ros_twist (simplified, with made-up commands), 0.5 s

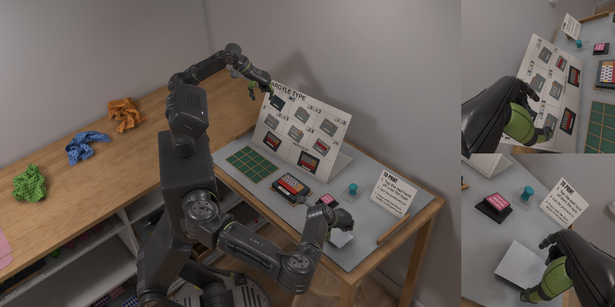R 497 -127 59, 3 1 -100, 87 50 3, 57, tips 15 -3 124, 15 96 125, 7 43 74, -10 40 66, -21 39 59. L 343 395 314, 0 0 -100, -96 27 0, 34, tips 15 -13 124, 15 -80 125, 7 -43 74, -10 -40 66, -22 -40 60. Base. Camera 107 -1128 1438, 4 74 -67, 98 -15 -11

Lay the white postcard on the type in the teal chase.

right_twist: {linear: {x: -0.007, y: 0.008, z: -0.031}, angular: {x: 0.00, y: 0.00, z: 0.00}}
right_gripper: {position: 0.057}
right_thumb: {thumb_x: 0.000, thumb_y: 0.000, thumb_z: 0.000}
right_index: {index_x: 0.000, index_y: 0.000, index_z: 0.000}
right_middle: {middle_x: 0.000, middle_y: 0.000, middle_z: 0.000}
right_ring: {ring_x: 0.000, ring_y: 0.000, ring_z: 0.000}
right_little: {little_x: 0.000, little_y: 0.000, little_z: 0.000}
left_twist: {linear: {x: 0.000, y: 0.000, z: 0.000}, angular: {x: 0.00, y: 0.00, z: 0.00}}
left_gripper: {position: 0.034}
left_thumb: {thumb_x: 0.000, thumb_y: 0.000, thumb_z: 0.000}
left_index: {index_x: 0.000, index_y: 0.000, index_z: 0.000}
left_middle: {middle_x: 0.000, middle_y: 0.000, middle_z: 0.000}
left_ring: {ring_x: 0.000, ring_y: 0.000, ring_z: 0.000}
left_little: {little_x: 0.000, little_y: 0.000, little_z: 0.000}
cmd_vel: {linear: {x: 0.000, y: 0.000}, angular: {z: 0.000}}
